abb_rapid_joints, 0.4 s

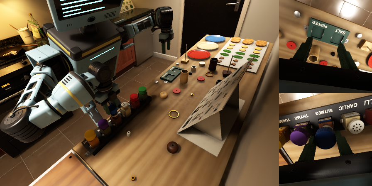R joints 109 46 -74 130 -87 101 -98, 379 -177 975, 0 1 -100, -1 100 1, 44. L joints 133 84 -86 130 -75 104 -127, 344 378 1041, 1 0 -100, -9 100 0, 58. Torso joints 411. Base. Camera 843 -455 1479, -54 56 -64, 77 62 -10
T_ROB_R: MoveAbsJ [108.7,46.3,-73.5,129.8,-87.1,101.4,-97.8], vmax, fine, tool0;
T_ROB_R: g_MoveTo 43.5;
T_ROB_L: MoveAbsJ [133.1,83.9,-85.9,130.3,-75.3,104.2,-126.5], vmax, fine, tool0;
T_ROB_L: g_MoveTo 58.1;
Set_torso [410.8];
Set_base [0.0,0.0,0.0];

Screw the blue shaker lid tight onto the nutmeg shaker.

T_ROB_R: MoveAbsJ [106.7,45.5,-75.3,129.0,-90.2,100.5,-98.3], vmax, fine, tool0;
T_ROB_R: g_MoveTo 41.5;
